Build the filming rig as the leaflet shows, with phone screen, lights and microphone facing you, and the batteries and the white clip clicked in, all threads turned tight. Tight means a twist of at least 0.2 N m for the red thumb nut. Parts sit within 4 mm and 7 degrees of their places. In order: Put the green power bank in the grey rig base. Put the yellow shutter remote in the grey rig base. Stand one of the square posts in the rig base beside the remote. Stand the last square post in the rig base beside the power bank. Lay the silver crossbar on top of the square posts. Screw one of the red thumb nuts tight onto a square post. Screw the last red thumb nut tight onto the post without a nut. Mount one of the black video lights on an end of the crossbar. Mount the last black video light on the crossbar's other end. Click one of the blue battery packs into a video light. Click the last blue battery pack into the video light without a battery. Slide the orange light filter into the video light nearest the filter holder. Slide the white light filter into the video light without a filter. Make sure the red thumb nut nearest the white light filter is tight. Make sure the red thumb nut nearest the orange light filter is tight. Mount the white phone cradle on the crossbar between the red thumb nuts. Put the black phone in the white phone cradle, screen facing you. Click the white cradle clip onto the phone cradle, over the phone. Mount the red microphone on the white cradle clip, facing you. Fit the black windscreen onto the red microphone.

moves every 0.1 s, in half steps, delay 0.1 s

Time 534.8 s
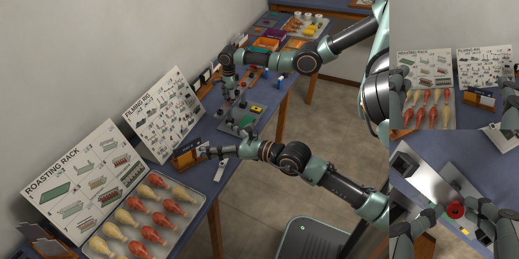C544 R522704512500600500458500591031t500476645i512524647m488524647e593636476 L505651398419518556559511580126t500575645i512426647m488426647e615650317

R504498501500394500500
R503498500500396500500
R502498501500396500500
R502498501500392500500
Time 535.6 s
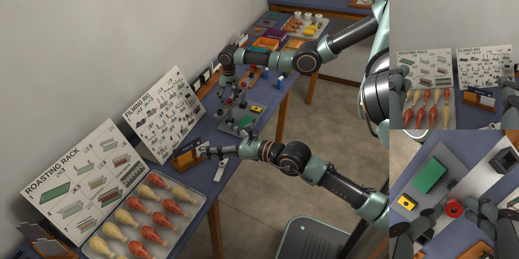C544 R522704512500600500408500460031t500476645i512524647m488524647e593635476 L505651399419518556559511580126t500575645i512426647m488426647e615650317

R502496501500392500500
R500496500500396500500
R500498500500396500500
R500498500500394500500
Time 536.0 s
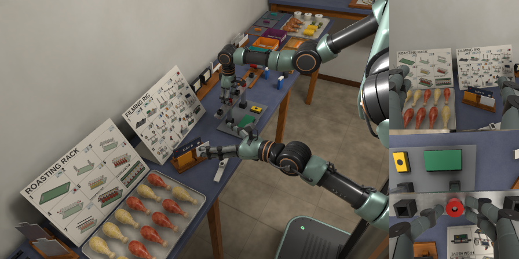C544 R522704513500600500463500407031t500476645i512524647m488524647e592635477 L505651398419518556559511580126t500575645i512426647m488426647e615650318

R501498498500394500500
R501500498500396500500
R501500498500396500500t500504500i500496500m500496500
R500498497500394500500t500505500i500495500m500495500
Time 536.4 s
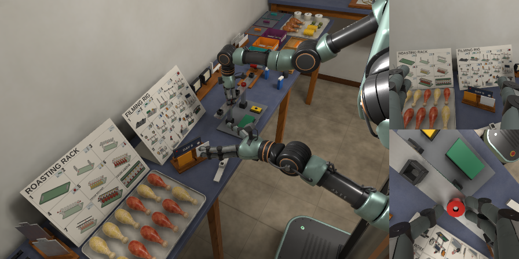C544 R522704513500600500540500408029t500477645i512523647m488523647e592634477 L505651398419518556559511580126t500575645i512426647m488426647e615650318

R501498496500402500500t500505500i500495500m500495500
R501498498502438501500t500505500i500499500m500495500
R503498500502484501500t500502500i500499500m500498500
R503498500500540500500t500507497i500494498m500495498
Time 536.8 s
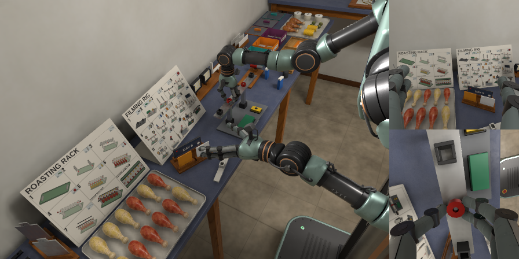C544 R521704512500600501576500435020t500482646i512520647m488518647e592634477 L505651398419518556559511580126t500575645i512426647m488426647e615650318

R504498501500582500500t500513494i500488496m500491496
R503498502499602502500t500515493i500487495m500489495
R504498501499606502500t500515494i500486496m500488496
R504496501500606500500
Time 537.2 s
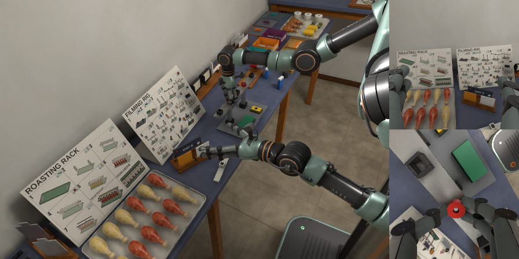C544 R522704512500600500518500402016t500484644i512518646m488516645e592635477 L505651399419518556559511580126t500575645i512426647m488426647e615650318

R503496500500606500500t500515494i500486495
R503498500500608500500m500488496
R504498498502606501500t500516493
R504498498502606501500i500486495
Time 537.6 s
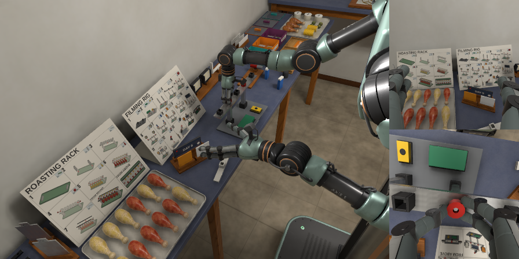C544 R522704512500600500443500418015t500484645i512518646m488515646e593635477 L505651399419518556559511580126t500575645i512426647m488426647e615650317

R504498498500604500500t500517492m500488495
R504498498500604500500i500485494m500487495
R504498498500604500500t500518492
R502498497500606500500
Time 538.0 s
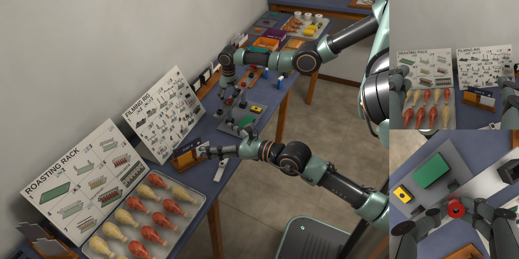C544 R522704512500600500402500481015t500484644i512518646m488515646e593635476 L505651399419518556559511580126t500575645i512426647m488426647e615650318

R501498498500604500500i500484494
R501498498502606501500t500519491m500486494
R501498498500604503500
R501498498499606502500t500520491i500483494m500485494
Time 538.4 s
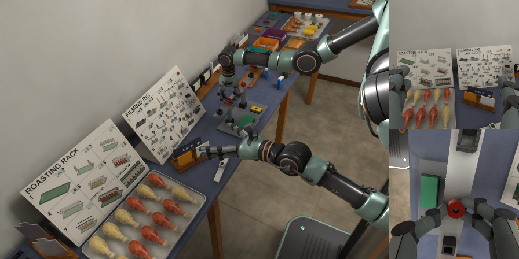C544 R522704512500600500417500555015t500484644i512517646m488515646e593636476 L505651398419518556559511580126t500575645i512426647m488426647e615650318

R501498498500604500500i500483493
R501498498500606500500
R501498498500606500500
R501498498500606500500
